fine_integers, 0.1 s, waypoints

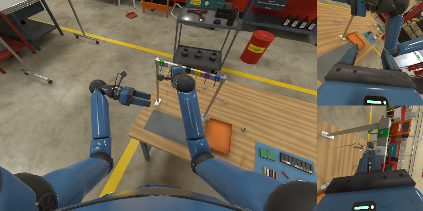R 684 -58 378, 85 16 -50, 49 9 87, 13. L 496 62 378, -7 -96 -26, -87 -7 49, 70. Camera 102 2 901, 57 1 -82, 3 -100 0
68399,-5805,37811,14534,17501,10135,1287,49626,6174,37774,16053,-10005,6675,6995

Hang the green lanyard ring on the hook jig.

66400,-5858,37811,14476,17550,10202,2487,49587,6269,37809,16089,-9959,6713,6995
